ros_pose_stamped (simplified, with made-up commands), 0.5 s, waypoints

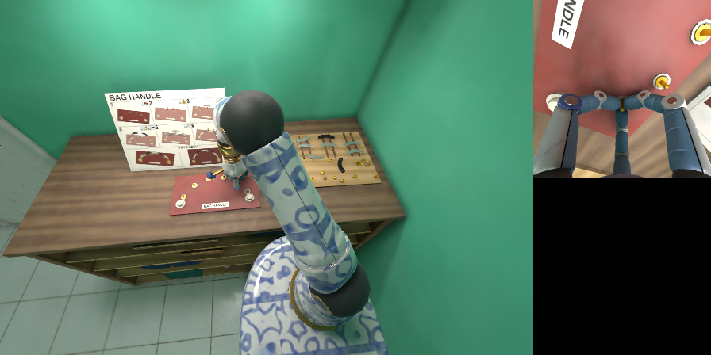R 478 211 13, 0 0 -100, 100 -1 0, 7, tips 0 -12 132, 10 5 132, -10 5 132. Base. Head -6 56. Camera 11 144 711, 56 -6 -82, -10 -99 0
pose: {position: {x: 0.4785, y: 0.2109, z: 0.0129}, orientation: {x: 0.710, y: 0.704, z: 0.000, w: 0.000}}
gripper: {position: 0.0069}
thumb: {thumb_x: 0.0000, thumb_y: -0.0118, thumb_z: 0.1321}
index: {index_x: 0.0103, index_y: 0.0054, index_z: 0.1321}
middle: {middle_x: -0.0097, middle_y: 0.0051, middle_z: 0.1323}
base: {forward: 0.0000, left: 0.0000, turn_left: 0.000}
head: {pan: -0.101, tilt: 0.970}

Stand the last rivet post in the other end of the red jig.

pose: {position: {x: 0.4785, y: 0.2111, z: 0.0166}, orientation: {x: 0.710, y: 0.704, z: 0.000, w: 0.000}}
gripper: {position: 0.0158}
thumb: {thumb_x: 0.0000, thumb_y: -0.0160, thumb_z: 0.1321}
index: {index_x: 0.0138, index_y: 0.0081, index_z: 0.1321}
middle: {middle_x: -0.0140, middle_y: 0.0078, middle_z: 0.1323}
